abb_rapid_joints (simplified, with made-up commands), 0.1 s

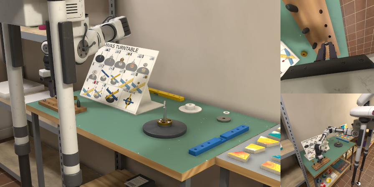R joints -18 94 -105 100 91 -74 34, 443 474 64, 1 2 -100, -99 12 0, 12. Torso joints 688. Base. Camera -483 -1117 603, 65 70 -29, 73 -68 -2
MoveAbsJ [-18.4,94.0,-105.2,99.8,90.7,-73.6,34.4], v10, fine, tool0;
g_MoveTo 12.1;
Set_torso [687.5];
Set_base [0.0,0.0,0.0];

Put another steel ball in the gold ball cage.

MoveAbsJ [-8.4,96.8,-104.9,109.7,91.1,-73.1,46.2], v400, fine, tool0;
g_MoveTo 0.1;
Set_base [-0.1,0.0,0.0];
